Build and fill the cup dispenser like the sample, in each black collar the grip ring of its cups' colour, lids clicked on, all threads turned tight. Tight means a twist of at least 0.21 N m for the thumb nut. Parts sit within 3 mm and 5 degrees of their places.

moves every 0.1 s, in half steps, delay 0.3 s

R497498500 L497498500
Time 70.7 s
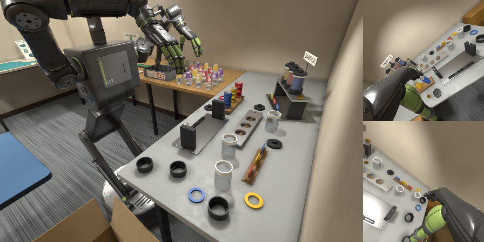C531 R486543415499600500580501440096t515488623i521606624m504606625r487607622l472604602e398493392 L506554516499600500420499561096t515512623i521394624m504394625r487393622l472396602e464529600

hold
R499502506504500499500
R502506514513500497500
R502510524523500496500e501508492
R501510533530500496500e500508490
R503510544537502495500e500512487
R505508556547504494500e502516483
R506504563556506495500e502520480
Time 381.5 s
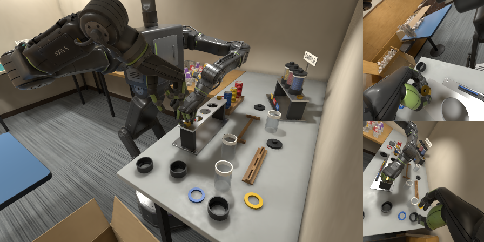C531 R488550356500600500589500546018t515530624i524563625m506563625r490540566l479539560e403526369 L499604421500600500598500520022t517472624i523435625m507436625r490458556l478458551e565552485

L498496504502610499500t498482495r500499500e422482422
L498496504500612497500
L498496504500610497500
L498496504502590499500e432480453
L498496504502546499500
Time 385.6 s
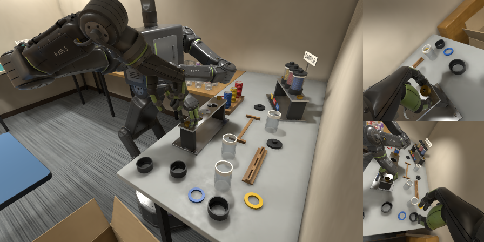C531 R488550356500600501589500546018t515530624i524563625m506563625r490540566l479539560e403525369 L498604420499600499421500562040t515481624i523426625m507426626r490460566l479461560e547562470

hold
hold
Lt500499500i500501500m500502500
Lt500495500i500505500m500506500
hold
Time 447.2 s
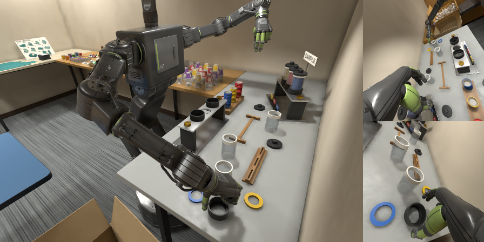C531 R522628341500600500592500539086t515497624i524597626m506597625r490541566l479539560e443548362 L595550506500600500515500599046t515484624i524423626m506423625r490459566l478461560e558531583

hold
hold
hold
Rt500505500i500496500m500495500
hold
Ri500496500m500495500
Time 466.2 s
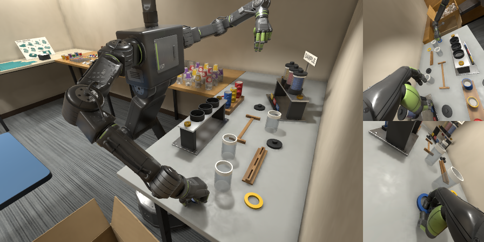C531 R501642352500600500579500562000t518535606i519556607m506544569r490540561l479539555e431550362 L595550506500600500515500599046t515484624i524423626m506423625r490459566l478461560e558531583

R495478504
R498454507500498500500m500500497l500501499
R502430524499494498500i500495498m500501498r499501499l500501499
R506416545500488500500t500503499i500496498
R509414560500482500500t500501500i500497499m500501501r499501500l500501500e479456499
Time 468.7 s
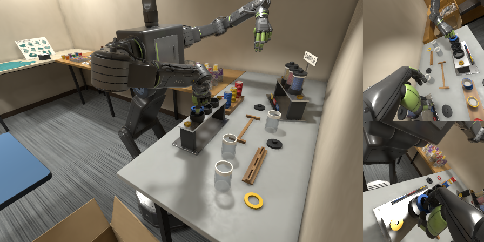C531 R512598431500600500512500599000t518535606i519556608m506544567r490542560l478540554e455529363 L595550506500600500515500599046t515484624i524423626m506423625r490459566l478461560e558530583

hold
hold
hold
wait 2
R497500500
R496500498
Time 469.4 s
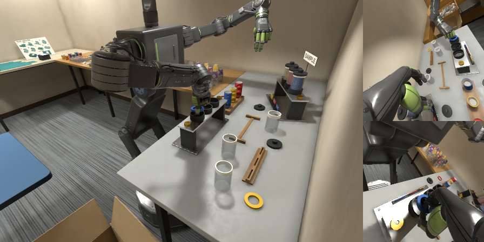C531 R512598431500600500512500599000t518535606i519556608m506544567r490542560l478540554e455529363 L595550506500600500515500599046t515484624i524423626m506423625r490459566l478461560e558530583

hold
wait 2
R497500500493500501500
R496500498486500502500
R497500497481500503500
R497502497480500501500
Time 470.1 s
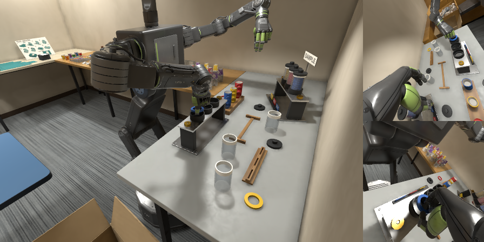C531 R512598430500600499512501599000t518535606i519556608m506544567r490542560l478540554e455528363 L595550506500600500515500599046t515484624i524423626m506423625r490459566l478461560e558530583

R497502500478500502500
R497502503476500502500
R497502505474500503500e546462524
R498502507477500504500
R498504507486500502500
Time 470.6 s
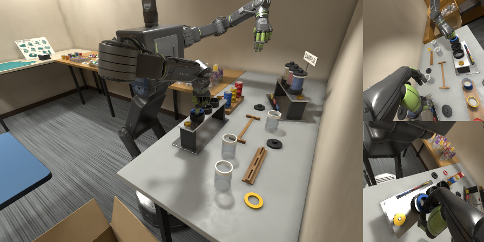C531 R512599429497598481512519597000t518535606i519556608m506544567r490542560l478540554e463521366 L595550506500600500515500599046t515484624i524423626m506423625r490459566l478461560e558530583

R497508505
R497510503
R497510500
R497508500
hold
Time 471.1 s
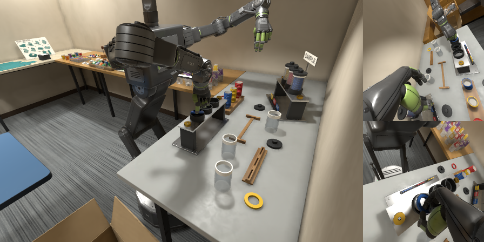C531 R511601431496594467511533594000t518535606i519556608m506544567r490542560l478540554e470517370 L595550507500600500515500599046t515484624i524423626m506423625r490459566l478461560e558530583

R498502501
hold
hold
hold
Rt500501500i500499499
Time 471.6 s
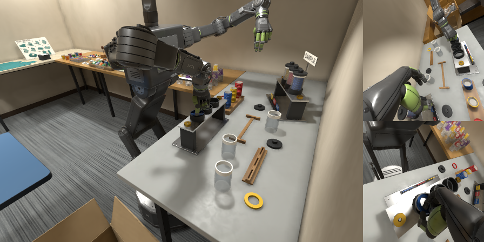C531 R512603431496594467511533594000t518535606i519556608m506544567r490542560l478540554e471518370 L595550506500600500515500599046t515484624i524423626m506423625r490459566l478461560e558530583

R497496500t500500501i500499500
Rt500498500i500502500
Rt500495501i499504500
Rt500492499i499510499m500500502r500499501l500500501
Rt500494500m500499503r500500502l500500502
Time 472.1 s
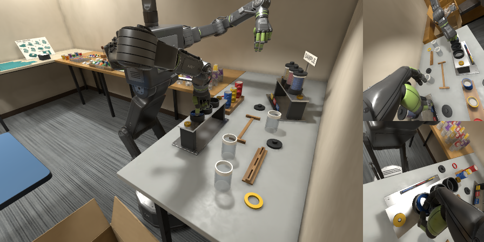C531 R512603431496594467511533594000t518535607i519556608m506544567r490542560l478540554e470518370 L595550506500600500515500599046t515484624i524423626m506423625r490459566l478461560e558530583

Rt500498500i500505500m500499504r500500502l500500503
Ri500501500m500500505r500500502
Rt500501500m500500504r500500502
Rr500500502l500500502
R497494500r500500502
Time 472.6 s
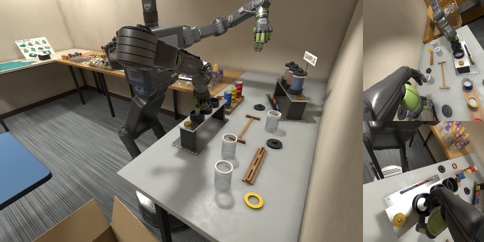C531 R512603431496594467511533594012t518528607i518566608m506543571r490542562l478540557e470518370 L595550506500600500515500599046t515484624i524423626m506423625r490459566l478461560e558530583

R497486500
R497484500r500499501l501499501
Rr500499501
hold
hold
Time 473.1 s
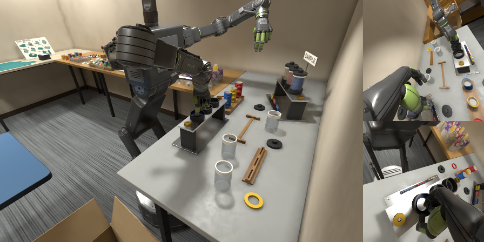C531 R512602431496594467511533594011t518529606i518565608m506543574r490541565l478540559e470518370 L595550506500600500515500599046t515484624i524423626m506423625r490459566l478461560e558530583

Li499498500
Lt500507501i498491501m499510495
Lt500516501i495481501m499526480
Lt500524499i494476498m500532460
Lt500521498i493481497m501521461
Lm501509473
Lm501501488
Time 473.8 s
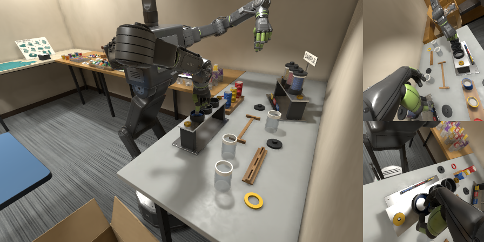C531 R512601431496594467511533594011t518529606i518565608m506543574r490540566l479539560e470517370 L595550506500600500515500599052t515491625i522413627m505434619r490459566l478461560e558530583

Lm500501494
Lt500501500m500500496
R495484497502502499500 L495510512500496500500t500486501i500511502
R494456489502504499500e476478496 L495532535500492500500t500487501
R487434472503510497500e444470486 L493552558500486500500t500486501i500514500
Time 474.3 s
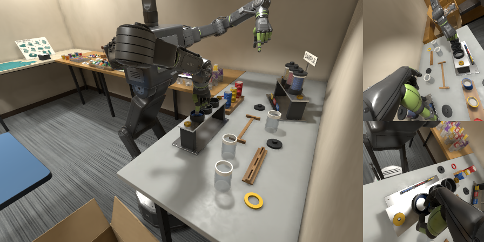C531 R512601431496594467511533594011t518529606i518565608m506543574r490540566l479539560e470517370 L595550506500600500515500599071t515512623i515394624m506456576r490459566l478461560e558530583

R478426448505518493500e407478476 L489564571500482500500t500494499i500511492
R471430428508526491500e380492472 L484570578502480499500t500498498i500511488
R469436416509530490500e373506478 L481572581502480499500t500495494i501511484
R468440412511530491500e376514489 L477570582500478500500t501489486i501511489
R468444412509532492500 L471568581500476500500t500489483i501511494
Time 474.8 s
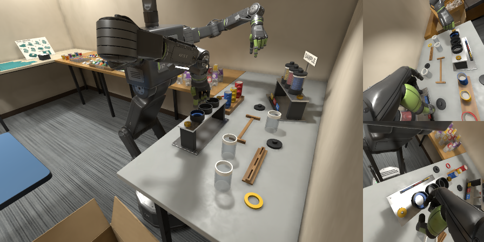C531 R509587423496596471522529593011t518529606i518565608m506543574r490540566l479539560e450512365 L594562520500600500503500600046t515496625i515414621m506456575r490459566l478461560e544535595

R471448412509532492500 L461560582502476499500t500491487i501510498
R471450412509532492500 L447550580500476500500t501490494i501505500
R469450409511534494500 L431540573500474500500t501490498i500505500
R466450409511534494500 L419536565500474500500t501489499i500505500e375512515
R466452409509534495500 L423546554500478500500t500499500i500503499e385514505
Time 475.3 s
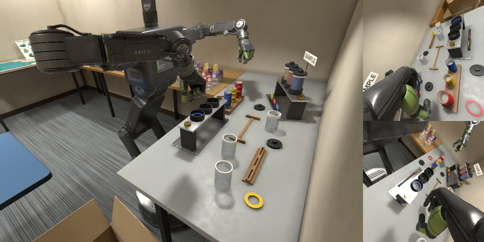C531 R501572399498598482551517585011t518529606i518565608m506543574r490540566l479539560e419519364 L586581542500600500482500598024t516483607i517430608m506456575r490459566l478461560e518539606

R469454406510534497500 L436568542500482500500t501495498i502510496m500500497r500500498l500499498e407514497
R472456406510534497500 L458590527501488502500t501500500i500501500m500500499r500501500l501500500e439514496
R473456408510534497500 L480604514503494500500t501498500m500500501e476520496
R475458417510532500500 L494608505t500499500i500500501m500500501r500500501e500528497
R480466429508526501500 L500610503t500491496i501509496m500500498r500499498l500499498
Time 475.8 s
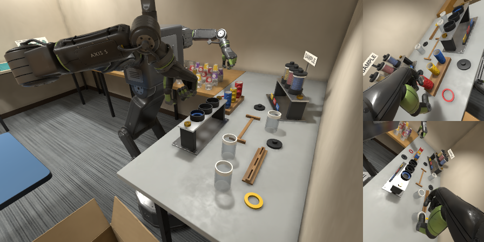C531 R493559375499600493576505565011t518529606i518565608m506543574r490540566l479539560e405526368 L567596557500600499462501593010t517472606i518438606m506457573r490459565l478461559e491542607

R486476452506518501500 L501600502500500500500t500499500i500499500m500500501r500500501l499500500
R495490478 L500586500m500500501r500500501l500500501
L500558500
L500524500
hold
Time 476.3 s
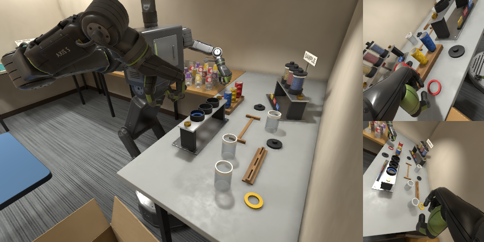C531 R487550357500600501589500546011t518529606i518565608m506543574r490540566l479539560e403526369 L565622558500600500461500592002t518467604i519442605m506457573r490460565l479461558e493548607

L502498499
hold
R500498500
hold
hold
hold
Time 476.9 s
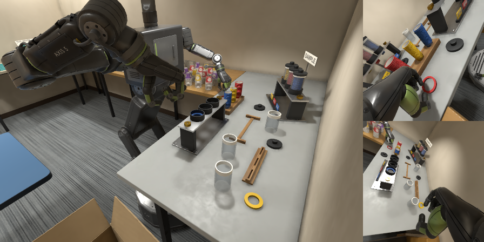C531 R487550357500600501589500546011t518529606i518565608m506543574r490540566l479539560e403526369 L565630558500600500460500592009t518470606i518436607m506457574r490460566l479461560e495551607

hold
hold
R504500499 L502500499
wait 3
L500516497
L498534494
L499542496
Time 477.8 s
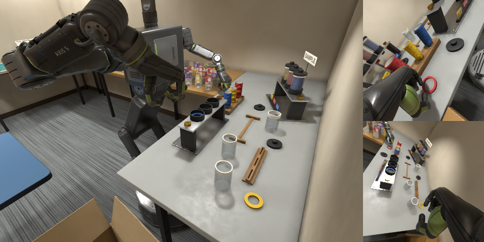C531 R488550357500600501589500546011t518529606i518565608m506543574r490540566l479539560e403526368 L566630558500600500460500592009t518470606i518436607m506457574r490460566l479461560e495551607

L499542496e511524494
L500538497e508524494
L500530500e506518495
L500516500e503510497
hold
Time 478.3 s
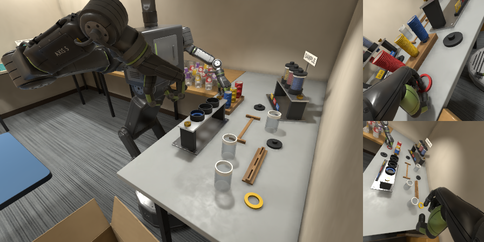C531 R488550357500600501589500546011t518529606i518565608m506543574r490540566l479539560e403526368 L565640557500600500460500592009t518470606i518436607m506457574r490460566l479461560e498556605

L498504501500500503500
Lt500500501i500499502
hold
Lt500496501i500503502
L498504501t500495500i500504501
